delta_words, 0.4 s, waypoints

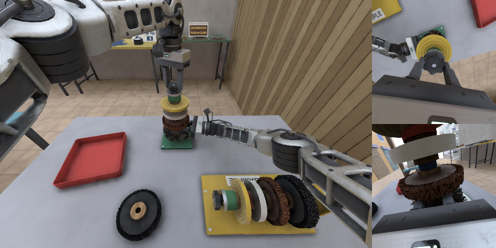R -43 410 453, -98 0 18, 18 0 98, 30. L -45 214 454, 0 100 0, -85 0 53, 46. Base. Head 0 42. Camera 513, 0 67 75, 100 0 0

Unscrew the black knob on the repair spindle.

R right 0 close 30 L left 1 near 1 ccw 56 close 6 B500500500
